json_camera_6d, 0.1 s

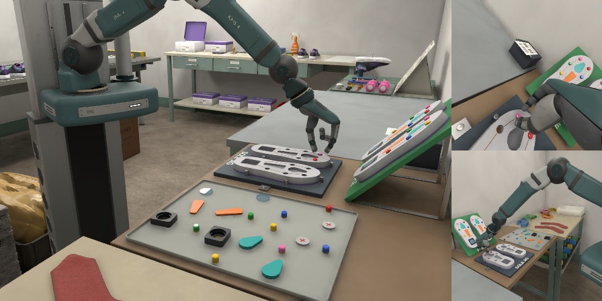R 260 -8 1015, -1 94 34, 98 8 -20, 9, tips 15 30 125, 16 62 126, 7 44 68. Camera 388, 0 -94 -34
{"arm": {"position": [0.260, -0.008, 1.015], "rotation": [0.215, -0.328, 0.920, 0.977, 0.079, -0.200], "gripper": 0.009, "thumb": [0.015, 0.030, 0.125], "index": [0.016, 0.062, 0.126], "middle": [0.007, 0.044, 0.068]}}

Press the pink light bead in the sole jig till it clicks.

{"arm": {"position": [0.260, -0.008, 1.015], "rotation": [0.216, -0.327, 0.920, 0.976, 0.080, -0.201], "gripper": 0.007, "thumb": [0.016, 0.030, 0.125], "index": [0.015, 0.062, 0.125], "middle": [0.007, 0.046, 0.070]}}
